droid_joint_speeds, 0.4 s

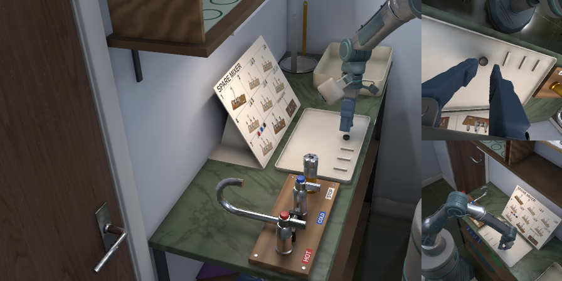R joints 13 32 104 13 55 -53, 521 -70 57, -13 22 -97, -49 83 26, 28. Torso joints 142. Base. Camera -363 1015 924, 70 -45 -55, -58 -81 -8

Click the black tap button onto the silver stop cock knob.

[0.01, 0.02, 0.03, 0.01, -0.05, -0.02, 0.69, 0.000, 0.000, 0.000, 0.000]
